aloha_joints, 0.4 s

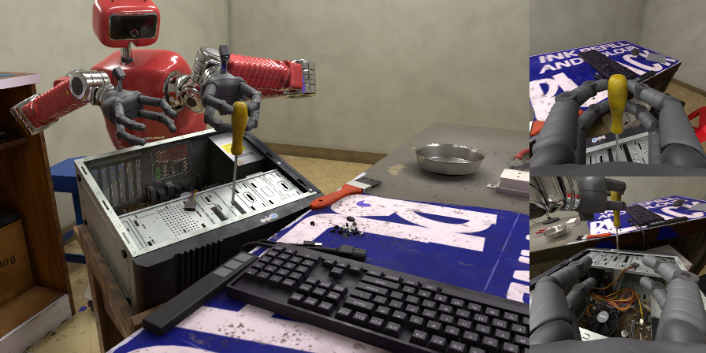R joints 108 -18 -66 67 68 -39 103, 585 411 866, 22 93 -31, 96 -27 -13, 70, tips 18 -43 146, 18 43 147, -18 43 147, -18 -43 147. L joints 2 100 36 106 -146 69 -17, 654 648 919, 71 65 -28, 68 -74 1, 20, tips 18 17 146, 18 -18 145, -18 -17 146, -18 17 146. Torso joints 100. Camera 1417 1043 1104, -86 -39 -33, -41 91 -2
[0.043, 1.738, 0.620, 1.855, -2.544, 1.202, -0.299, 0.16, 0.018, 0.017, 0.146, 0.018, -0.018, 0.145, -0.018, -0.017, 0.146, -0.018, 0.017, 0.146, 1.878, -0.312, -1.158, 1.171, 1.179, -0.681, 1.802, 0.56, 0.018, -0.043, 0.146, 0.018, 0.043, 0.147, -0.018, 0.043, 0.147, -0.018, -0.043, 0.147, 0.100]

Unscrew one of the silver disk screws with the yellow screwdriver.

[0.153, 1.448, 0.735, 1.777, -2.166, 0.832, -0.922, 0.04, 0.019, -0.009, 0.132, 0.020, 0.019, 0.124, -0.017, 0.021, 0.123, -0.016, -0.020, 0.125, 1.878, -0.312, -1.158, 1.171, 1.179, -0.681, 1.802, 0.56, 0.018, -0.044, 0.147, 0.018, 0.043, 0.147, -0.018, 0.043, 0.147, -0.018, -0.043, 0.147, 0.100]
